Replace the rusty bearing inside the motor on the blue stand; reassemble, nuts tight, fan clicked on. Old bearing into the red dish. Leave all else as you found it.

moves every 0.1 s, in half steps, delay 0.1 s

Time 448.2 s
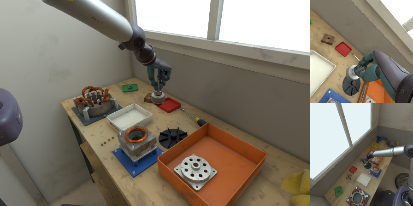C531 R501577415499600500569501572005t516537624i524556626m506556625r490543556l478542551e429474346

R547546585
R532562561
R520572538
R509576519
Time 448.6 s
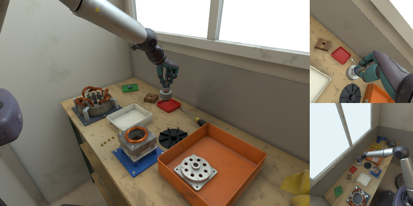C531 R509583430499600500569501572005t516537624i524556626m506556625r490543556l478542551e436483359

R503576508
R499574502
R498572499
R498570499
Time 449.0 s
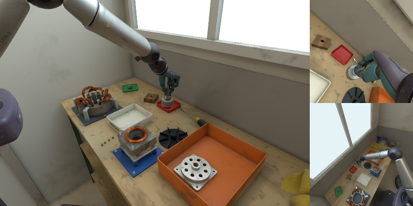C531 R511594432500600500569500572005t516537624i524556626m506556625r490543556l478542551e441490363

R498568499
R498560499
R498548499
R498530499
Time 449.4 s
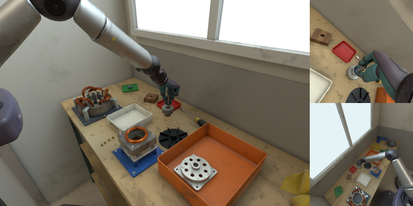C531 R511606432500600500569500572005t516537624i524556626m506556625r490543556l478542551e445497365

hold
hold
hold
hold
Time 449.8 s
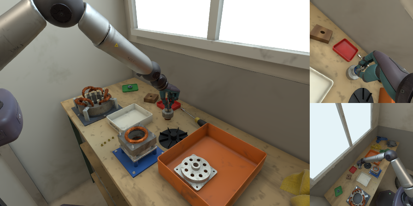C531 R511611432500600500569500572005t516537624i524556626m506556625r490543556l478542551e446500365

R496494498501500498500
hold
R497494497502500496500
R499494497502500496500
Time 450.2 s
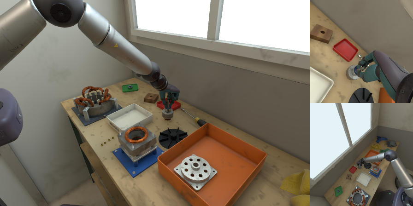C531 R510611432500600500569500572005t516537624i524556626m506556625r490543556l478542551e446499365

R499494497502500495500
hold
R496494498504500495500
hold
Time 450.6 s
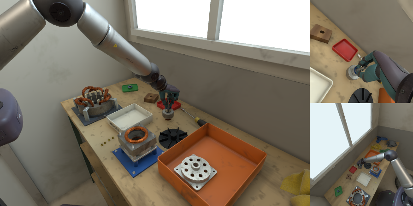C531 R511611432503600501569497572005t516537624i524556626m506556625r490543556l478542551e446499365

R496494498504500495500
hold
hold
hold
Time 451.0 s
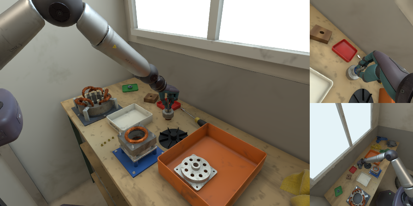C531 R511611432504600503569495572005t516537624i524556626m506556625r490543556l478542551e446499364

Rt502524490m499490495
hold
hold
hold
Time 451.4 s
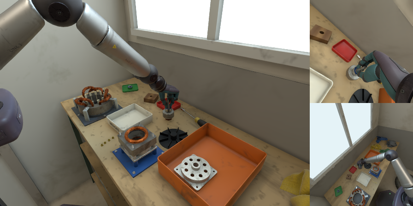C531 R511611432505600503569494572005t515537624i524556626m505556625r490543556l478542551e446499364

R498496499
R498498499
R498500499
R498500499
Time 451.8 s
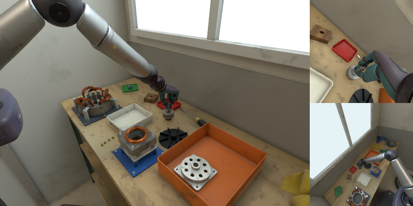C531 R511612432505600503569495572004t515537624i524556626m505556625r490543556l478542551e446499364

R498500499
R498500499
R498500499
R498500499
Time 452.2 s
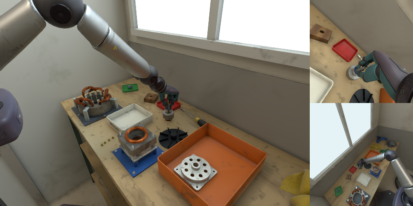C531 R511613432505600503569495572004t515537624i524556626m505556625r490543556l478542551e446500365

R498500499
R498502499
hold
R498494499
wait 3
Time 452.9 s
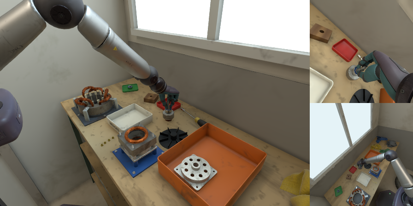C531 R511613432505600503569494572004t515537624i524556626m505556625r490543556l478542551e446500365

hold
Ri497485493
Rt503522491i497485494
R498498499t501511497i498493498m500495498
Rt500499500i499501500m500501500
Rt500498500i500503500m500502500
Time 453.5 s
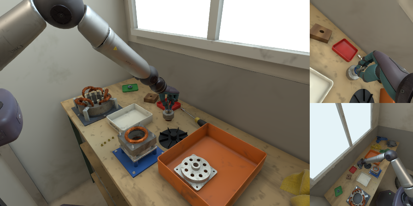C531 R511613432505600503569494572004t515537624i525556626m505557625r490543556l478542551e446500365

R496500498t500496500i500505500m500504500
Rt500489500i500512500m500511500r500498502l500499502
Rt501488500i499513500m500513500r500499504l500499503
Rt501492500i499508500m501508500r500498507l501498506
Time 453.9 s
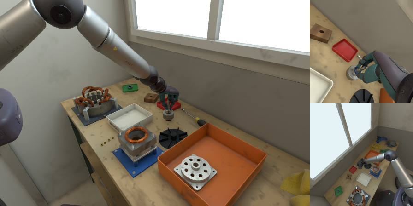C531 R511613432505600503569494572016t514532624i524562626m505562626r490543556l478542551e446500365

Rt500498500l500499504
Rr500500504l500500503
Rm500499500r500500502l500500502
Rr500500502
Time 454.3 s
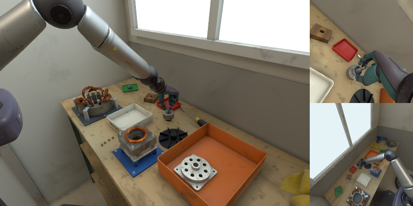C531 R511613432505600503569494572031t515524624i523570626m506570626r490541562l478540556e446500365

Rr500500502
R498482499r500500502l501500501
R498456499i500499500
R498432499r500499501
R498418499l500499501
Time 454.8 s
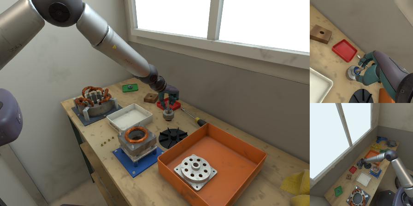C531 R511610432505600503569494572030t515524624i523569626m506569626r490541566l479540559e446499364

R496432498
R498454499
hold
hold
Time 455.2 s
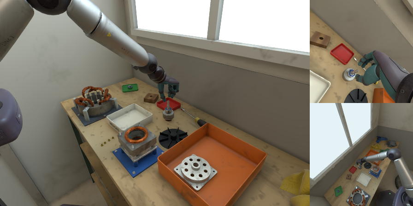C531 R510600432505600503569494572030t515524624i523569626m506569626r490540566l478539559e442492363

hold
hold
R499500497502500501500t500499500i500501500m500501500
R505510494510500511500t500487500i500513500m500512500
R513524486522498525500t500477500i500523500m500523500
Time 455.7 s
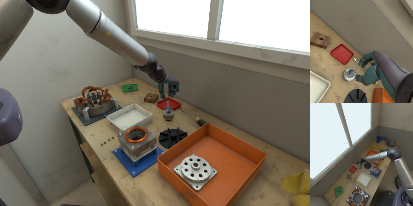C531 R510600432505600503569494572030t515524624i523569626m506569626r490540566l478539560e442492362

R526542477537498545500
R534554469551498561500
R541560464561498569500
R542562460564498571500
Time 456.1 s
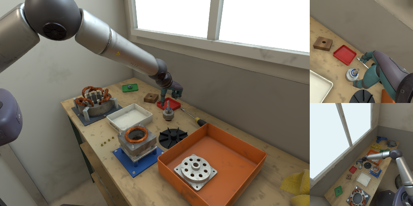C531 R512605431487598517569497572074t515503625i523591626m506591626r490540566l478539560e450508347

R537558462557498563500
R527550469547500552500
R514534480531500534500
hold
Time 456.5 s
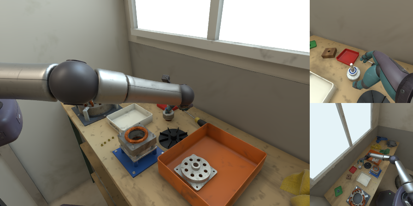C531 R517613427458581541569500572076t515501624i523592626m506592626r490540566l478539560e454540340

hold
hold
R498498499
R498498499
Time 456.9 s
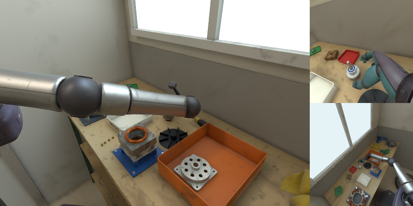C531 R518616426449571549569500572076t515501624i523592626m506592626r490540566l478539560e454548342

R496500500
R487512509
R478526519
R471536524502500501500
R470540528
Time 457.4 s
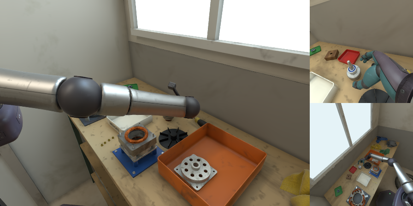C531 R518616426449571549569500572076t515501624i523592626m506592626r490540566l478539560e454548342

R471536524
R476528520500500500500
R483518514
hold
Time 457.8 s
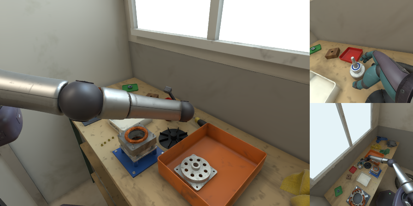C531 R513623430449570549569500572076t515501624i523592626m506592626r490540566l478539560e453551343

hold
hold
hold
Rt500505500i500497500m500495500
hold
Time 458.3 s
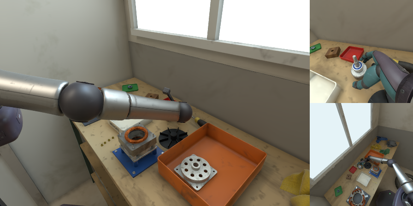C531 R512624431449571549569500572076t515501624i523592626m506592626r490540566l478539560e453552343

Rt500505500m500495500
Rt500505500i500497500m500495500
Rt500505500m500495500
Ri500497500m500495500
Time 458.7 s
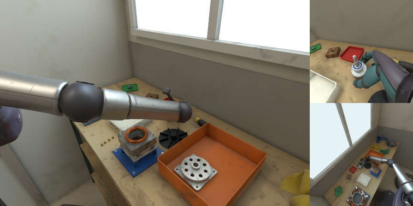C531 R512624431449571549569500572067t515506624i523589626m506587626r490540566l478539560e453552343

Rt500504500i500497500m500495500
Rt500504500i500497500m500495500
Rt500504500i500497500m500499500
Rt500499500i500497500
Ri500496500
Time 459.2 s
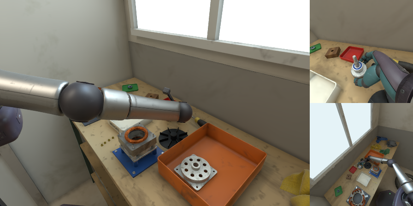C531 R512624431449571549569500572056t515512624i523584626m506581626r490540566l478539560e453552343

Ri500496500
Rt500501500i500501500
Rt501514499i500495499m500493498r500500498l501500499
Rt502528495i499488498m500486496r500500497l501500497
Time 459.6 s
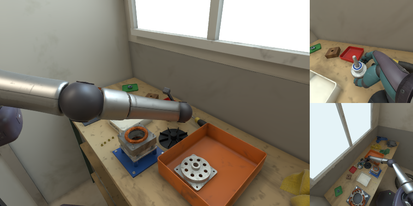C531 R512624431449571549569500572056t515511624i523582626m506582626r490540566l478539559e453552343

Rt503536491i499482497m500482495
Rr500500497l501501497
Rt503536490i499481497m500480495r500500497l501501497
hold
Rr500500497l500500498
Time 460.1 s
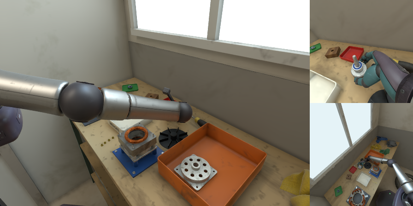C531 R512624431449571549569500572051t515515624i524581625m507580625r490540562l479540555e453552343

hold
Rm499481495r500501497l500500498
hold
hold
Rr500501498l500501499
hold
R497496501
Rr499501499l500501499
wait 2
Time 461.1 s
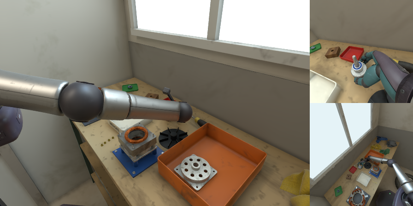C531 R512624431449571549569500572051t515515624i524580625m506580625r490542556l478541551e453551343

R497490501499500497500
R495482502494500493500
R494478504483500484500
R494474504472500470500
R493474506458500457500
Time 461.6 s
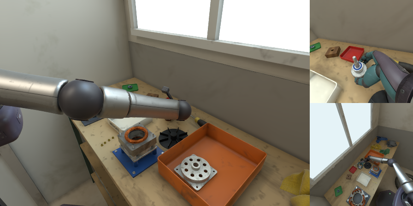C531 R512624432451573547569500572051t513515624i524580625m506580625r490542556l478542551e453549342

R490476507448500446500t507536490i498482497r500501500
R487476509442500439500
R485482509439500435500
R486488507442500439500
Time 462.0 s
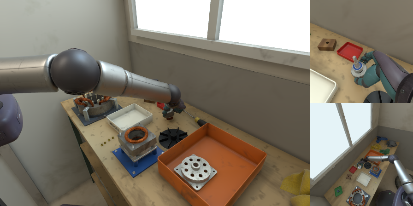C531 R512622432471592527569501572051t515515625i524580625m506580625r490543556l478542551e454529344

R489492506446500440500
R490494507449498444500
R492494507450498446500
R494492508452500447500t502537489
